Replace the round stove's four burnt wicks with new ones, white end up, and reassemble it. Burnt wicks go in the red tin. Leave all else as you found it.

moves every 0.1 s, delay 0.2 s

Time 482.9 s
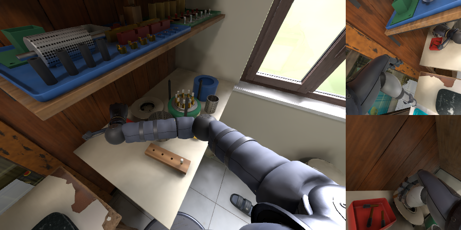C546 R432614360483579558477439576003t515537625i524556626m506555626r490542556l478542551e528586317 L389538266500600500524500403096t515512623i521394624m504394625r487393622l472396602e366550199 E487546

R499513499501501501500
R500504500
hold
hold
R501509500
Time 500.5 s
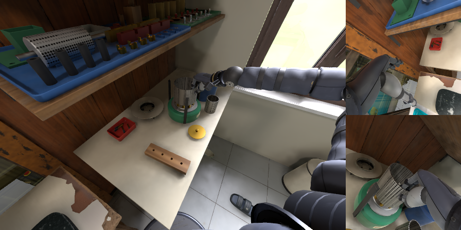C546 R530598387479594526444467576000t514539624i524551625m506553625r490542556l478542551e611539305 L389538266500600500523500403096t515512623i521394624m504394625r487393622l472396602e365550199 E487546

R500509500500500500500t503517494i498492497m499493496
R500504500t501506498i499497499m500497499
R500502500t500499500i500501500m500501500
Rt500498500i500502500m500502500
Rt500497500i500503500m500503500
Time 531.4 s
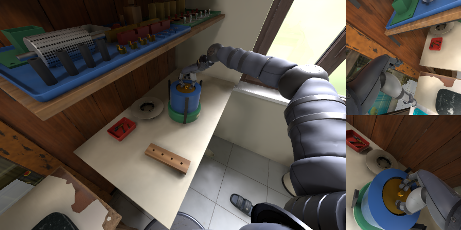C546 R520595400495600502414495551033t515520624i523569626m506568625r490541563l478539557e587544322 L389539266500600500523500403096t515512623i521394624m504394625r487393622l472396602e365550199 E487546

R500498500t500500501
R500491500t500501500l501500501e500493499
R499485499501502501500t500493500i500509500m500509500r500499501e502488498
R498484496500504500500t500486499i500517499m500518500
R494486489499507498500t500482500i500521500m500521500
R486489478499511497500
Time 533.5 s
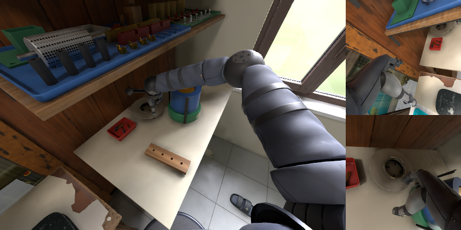C546 R470621379501600490490510599074t515502625i523591626m506591625r490540566l479540559e538545327 L389538266500600500524500403096t515512623i521394624m504394625r487393622l472396602e365550199 E487546

R478514510501512500500e460529485
R489509506501508500500e475521489
R497504503501504501500
hold
hold
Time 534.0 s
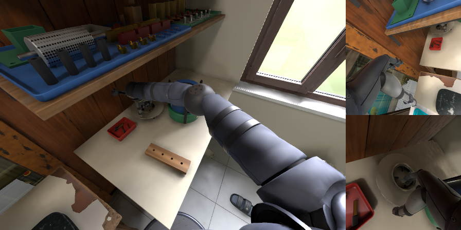C546 R457629385500600490510510599074t515502625i523591626m506591625r490540566l479540559e520558321 L389539266500600500524500403096t515512623i521394624m504394625r487393622l472396602e366550199 E487546

hold
hold
R500505500
R501511501
R501515500e498516498
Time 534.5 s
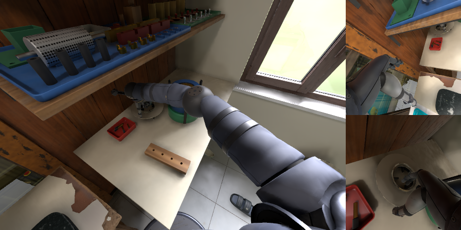C546 R456629385499600491511509599074t515502625i523591626m506591625r490540566l479540559e520559321 L389538266500600500523500403096t515512623i521394624m504394625r487393622l472396602e365550199 E487546

R500515500t500503500i500498500m500496500e498518497
R500514500t500511500i500491500m500488500e498515496
R500511500i500491500m500488500
R500507500t500510500i500491500m500488500
Rt500497500i500490500m500501500
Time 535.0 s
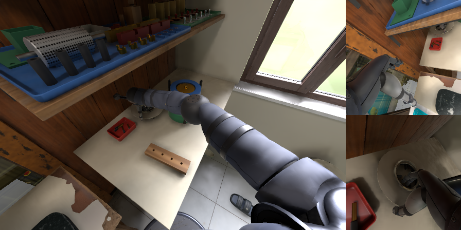C546 R456636385499600491511509599067t515506625i523588626m506586625r490540566l479540559e519566320 L389539266500600500523500403096t515512623i521394624m504394625r487393622l472396602e365550199 E487546

Rt500498500i501493500m500499500
Rt501505499i500501499m500498499r500500499
Rt501514499i500502499m500494499r500500497l500500498
Rt501517498i499500499m500493498
Rt500512499i499496500r500500497l501500497
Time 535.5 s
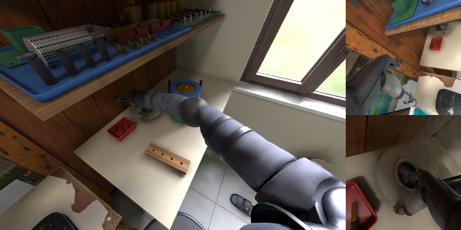C546 R456638385499600491511509599056t515508625i524578626m506579625r490540566l479540559e518567319 L389539266500600500523500403096t515512623i521394624m504394625r487393622l472396602e365550199 E487546

R501499500t500512499i499491499m500491498r500500497
R501495499r500500497l501500498
R500486499500499500500r500500497l500500498e506496504
R501476496500497500500t501513499i500493500m499494499r500500497l500500498e514494509
R503467490501496500500e525491513
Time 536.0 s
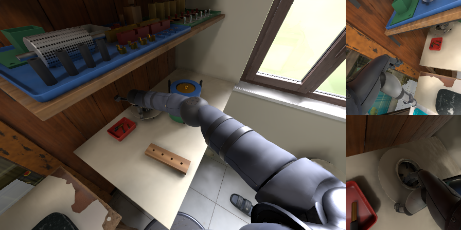C546 R457637385499600490511510599050t515513624i523580625m507576625r490540561l479540555e520566320 L389539266500600500523500403096t515512623i521394624m504394625r487393622l472396602e365550199 E487546

R506464480501494500500m500497500r500501498l500501498
R509466469500493500500
R512471460500493500500
R515477454500492500500i499492499r499501499l500501499e538486509
R517481452500492500500e535487506
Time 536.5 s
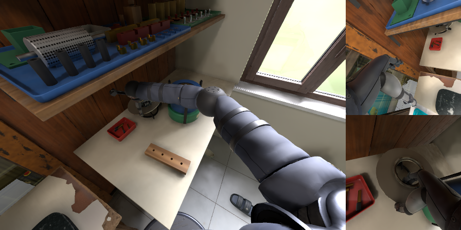C546 R459620374499600491501509600047t514515624i524580625m507574625r491540558l479541552e538560327 L389539266500600500523500403096t515512623i521394624m504394625r487393622l472396602e365550199 E487546

R519483452499493499500e531488504 Le500501501
R522484452499493499500r500501499l500501499e529488503
R525485453499493499500 Le499501503
R528481458499494500500
R532478462499494500500r500501499
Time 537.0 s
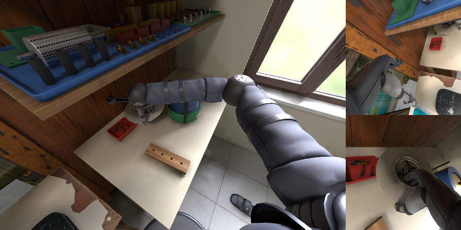C546 R470608348501600491487509599047t514515624i523579625m507574625r490542557l478542551e556551329 L389537266500600500523500403096t515512623i521394624m504394625r487393622l472396602e365549200 E487546

R536476468500494499500
R538471476500495499500
R540470487499495499500
R542469498499495500500
R543469509499496500500
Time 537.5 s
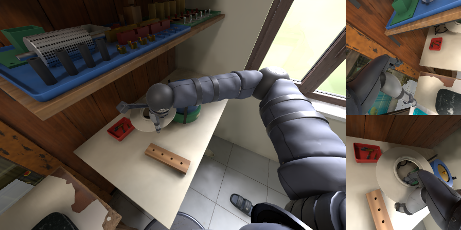C546 R489595331502600492476509597047t514515624i523579625m507573625r490543556l478542551e576545326 L389538266500600500523500403096t515512623i521394624m504394625r487393622l472396602e365550199 E487546

R541472520
R536477530500499500500e535494481
R531483539500499500500e527497484
R527490545e517501489
R522496548e510504494
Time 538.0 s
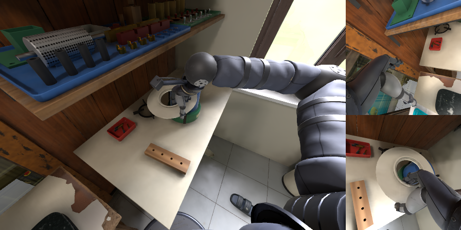C546 R509582339502600491472509595047t514515624i523579625m507573625r490543556l478542551e595542318 L389538266500600500523500403096t515512623i521394624m504394625r487393622l472396602e365550199 E487546

R519501550501501500500e502505499
R515506551501502500500t503511499m499498499e496504503
R512511548
R509515543501502500500
R506518532
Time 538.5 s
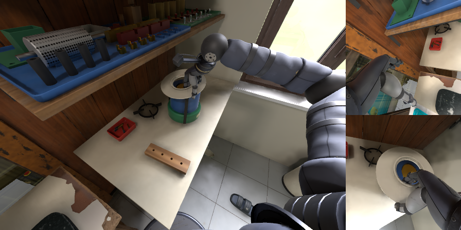C546 R522581369503599490473511596047t515515624i523579625m506573625r490543556l478542551e599544316 L389538266500600500523500403096t515512623i521394624m504394625r487393622l472396602e365550199 E487546

R502518518502502500500
R500513508t500511499
R499505502
hold
R500499499
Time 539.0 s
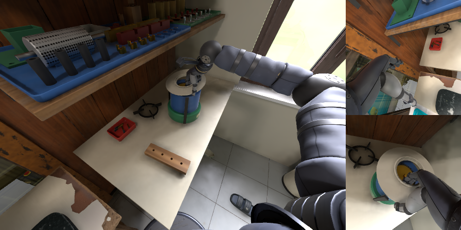C546 R524590381503599490475510596047t516515624i523579625m506573624r490543556l478542551e596548318 L389538266500600500523500403096t515512623i521394624m504394625r487393622l472396602e365550199 E487546

hold
R501500500499500503500
R503500500496500508500
R504501501494500512500
R504502501494500513500
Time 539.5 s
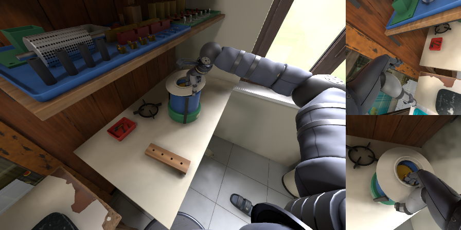C546 R524590381499599489475511596047t515515624i523579625m506573624r490543556l478542551e598549317 L389538266500600500523500403096t515512623i521394624m504394625r487393622l472396602e365550199 E487546

R504504501495500510500
R503506500498500505500
R501507499
R500506499
R500506499500500500500t500506499i500497500m500500501
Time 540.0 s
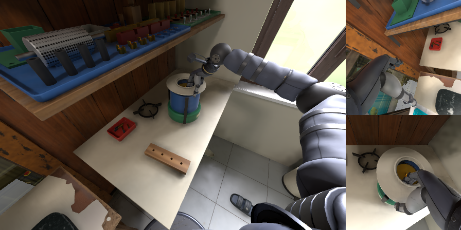C546 R525592381483597480473515595047t515515624i523579625m506573624r490543556l478542551e601552315 L389538266500600500523500403096t515512623i521394624m504394625r487393622l472396602e365550199 E487546

R500506499t500501500i500500501m500501501
R500506499t500498500i500501500m500503501
Rt500497500i500502500m500504501
Rt500495500i500504499m500506501
Rt500492500i500508500m500515502r500499502l500499501
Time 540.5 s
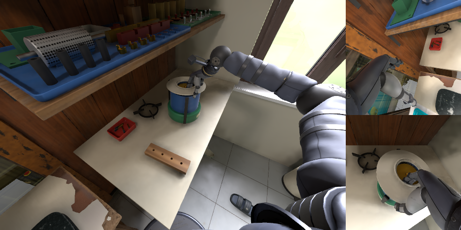C546 R525593382483597481473514595047t515514624i523580626m506572623r490543556l478542551e601553315 L389538266500600500523500403096t515512623i521394624m504394625r487393622l472396602e365550199 E487546

Rm500520503r500498506l501498505
Rm501523503r500499505l500499503
Ri501501500m501523503r500499503l501498505
Rm500511501r500500502l500500503
Rr500500502
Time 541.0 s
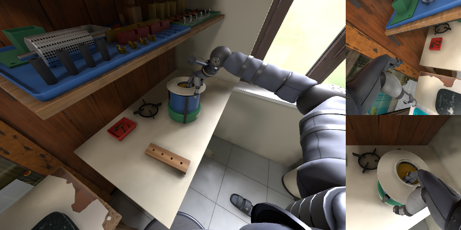C545 R525594381483597481473514595068t515506624i523588625m506588624r490541561l478541554e601553315 L389538266500600500523500403096t515512623i521394624m504394625r487393622l472396602e365550200 E487546

Rr500500502l500500502
Rm500506501r500500502
Rr500500502
Rm500505502r500500502l500500501
Rr500500502
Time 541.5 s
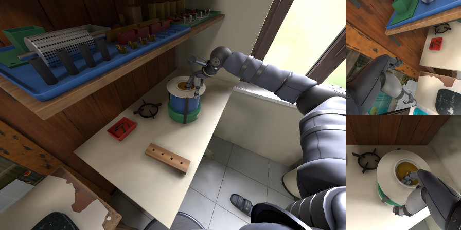C545 R525593381483597481473514595070t515505624i524588625m506591625r490541563l478540558e601553315 L389538266500600500523500403096t515512623i521394624m504394625r487393622l472396602e365550200 E487546

Rm500504502l501499501
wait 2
Rm499504501
R500504500
R500497500m499503501e498495502
R500489500e498491501
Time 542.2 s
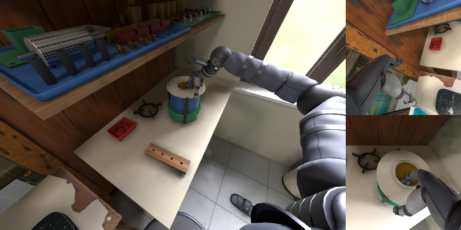C546 R525593381483597482473513595069t515505624i524588625m506590626r490540566l479539560e601553315 L389538266500600500523500403096t515512623i521394624m504394625r487393622l472396602e365550199 E487546

R500482499499499499500m500500499
R498479495500498499500t500499500i500501500m501498499
R493482488502496499500m501497499
R487488480503495499500
R478495471504495498500
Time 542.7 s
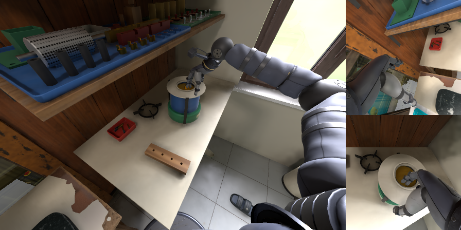C546 R524585379485597481470514594070t515505624i524589625m506591626r490540566l479539560e601549315 L389539266500600500523500403096t515512623i521394624m504394625r487393622l472396602e365551199 E487546

R471502465504495498500
R465508466504496497500
R461514471505498497500e483500511
R459518482505500497500e475501515
R459521493504500498500e468503517
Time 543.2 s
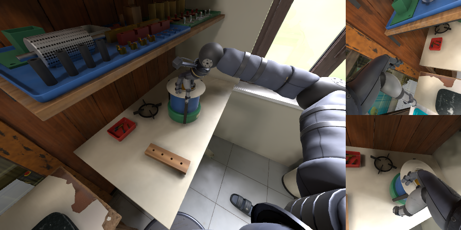C546 R510586363490599488463508593070t515504624i524589625m507589626r490540566l479539560e599549316 L389539266500600500523500403096t515512623i521394624m504394625r487393622l472396602e365551199 E487546

R460524504504500498500
R461525514504500497500
R463526523503499498500
R466526529502498499500
R469526532502497499500
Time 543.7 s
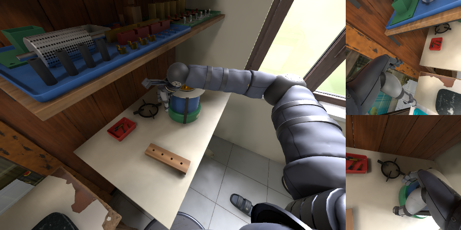C546 R488599364495600495463503593070t515504624i524589625m507589626r490540566l479539560e581551325 L389539266500600500524500403096t515512623i521394624m504394625r487393622l472396602e365550199 E487546

R472528533502496498500e463512505
R475531533502496499500e464512503
R478534532502496499500
R483538527502496499500
R488539521502496500500
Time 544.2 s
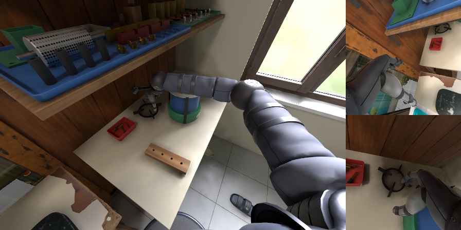C546 R472614382499600498457501590070t515504624i524589625m507589626r490540566l479539560e559558329 L389538266500600500523500403096t515512623i521394624m504394625r487393622l472396602e365550199 E487546

R494533513502497500500
R498523506
R501512502501499500500
hold
hold
